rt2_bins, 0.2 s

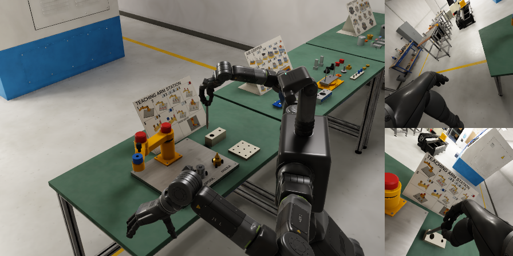R 446 -489 280, 0 0 -100, 82 -58 0, 15, tips 15 30 124, 24 60 125, 6 60 125, -10 43 56, -22 42 51. L 401 477 383, 0 0 -100, -100 1 0, 96, tips 15 12 123, 21 -106 124, 4 -106 125, -13 -107 122, -28 -104 102. Base. Camera 83 1227 1234, 21 -82 -53, -97 -23 -3

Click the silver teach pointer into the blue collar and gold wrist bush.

0 143 161 139 128 127 140 255 128 128 128 128 128 128 128 128 128 128 128 128 128 128 128 128 128 128 128 128 128 0 128 128 128 128 128 128 128 128 128 128 128 128 128 128 128 128 128 128
